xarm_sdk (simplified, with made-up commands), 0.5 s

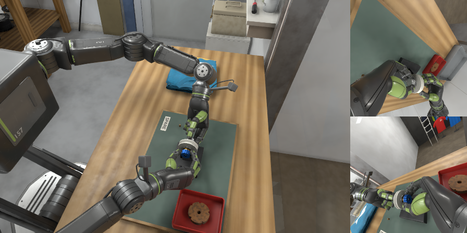R 590 33 96, -4 96 -29, 99 0 -13, 22, tips 15 30 124, 24 65 126, 7 67 126, -10 40 65, -21 39 59. L 594 95 94, -23 -97 -7, -28 0 96, 15, tips 16 -33 124, 23 -62 125, 5 -62 124, -10 -43 56, -22 -42 51. Base. Camera 664 -398 742, -16 65 -74, 97 25 1
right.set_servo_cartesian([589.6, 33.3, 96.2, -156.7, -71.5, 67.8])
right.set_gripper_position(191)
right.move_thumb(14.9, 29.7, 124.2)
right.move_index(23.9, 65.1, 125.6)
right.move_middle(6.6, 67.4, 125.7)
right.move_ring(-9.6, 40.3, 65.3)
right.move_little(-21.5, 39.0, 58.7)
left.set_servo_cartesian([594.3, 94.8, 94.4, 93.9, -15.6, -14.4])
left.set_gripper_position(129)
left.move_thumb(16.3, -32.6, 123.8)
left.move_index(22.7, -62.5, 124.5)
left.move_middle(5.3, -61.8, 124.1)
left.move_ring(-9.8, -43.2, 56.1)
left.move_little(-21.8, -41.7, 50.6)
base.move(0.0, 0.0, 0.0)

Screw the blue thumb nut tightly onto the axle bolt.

right.set_servo_cartesian([592.9, 34.7, 94.7, -97.8, -22.8, 19.5])
right.set_gripper_position(45)
right.move_thumb(16.5, 43.0, 120.0)
right.move_index(22.9, 59.1, 123.6)
right.move_middle(5.5, 59.5, 122.7)
right.move_ring(-9.6, 40.4, 60.9)
right.move_little(-20.9, 40.0, 54.2)
left.set_servo_cartesian([590.8, 96.3, 94.5, 127.2, -67.3, -39.3])
left.set_gripper_position(0)
left.move_thumb(15.5, -47.6, 118.8)
left.move_index(21.5, -54.1, 121.7)
left.move_middle(5.4, -52.2, 119.5)
left.move_ring(-10.0, -43.0, 56.0)
left.move_little(-21.3, -41.3, 50.8)
